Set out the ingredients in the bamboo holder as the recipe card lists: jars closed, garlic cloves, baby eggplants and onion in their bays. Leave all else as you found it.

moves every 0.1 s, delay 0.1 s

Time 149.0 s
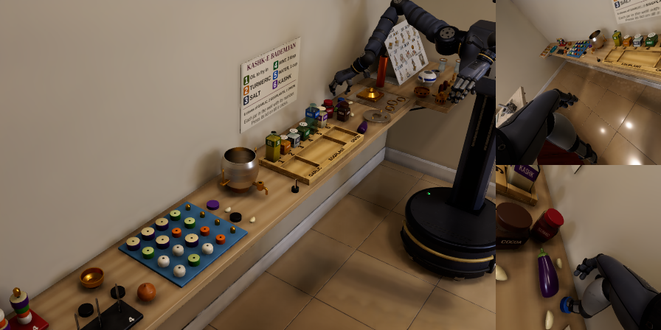C533 R622783869498597523400499493045t515517624i524577626m506577625r490540566l478539560e689681902 L703708701500600500586500550096t515512623i521394624m504394625r487393622l472396602e785704686

R503506512500497500500
R501502506
hold
R500500500
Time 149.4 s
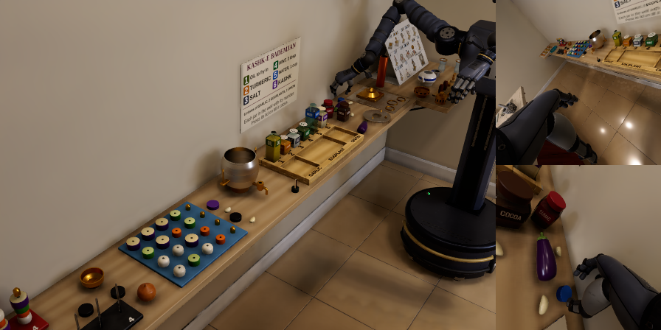C533 R624786875497597524401499488045t515517624i524577626m506577625r490540566l478539560e692681903 L702708701500600500586500550096t515512623i521394624m504394625r487393622l472396602e785704686

hold
R500500500
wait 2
R504503503
R507508506501500499500
R505515504
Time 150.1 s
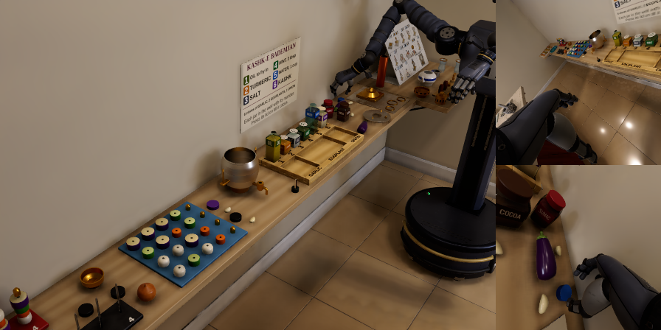C533 R625787876497597524401499488045t515517624i524577626m506577625r490540566l478539560e692681903 L702708701500600500586500550096t515512623i521394624m504394625r487393622l472396602e785704686

R502519502e495515501
R500518501e498517503
R500513500e500514503
R500506500
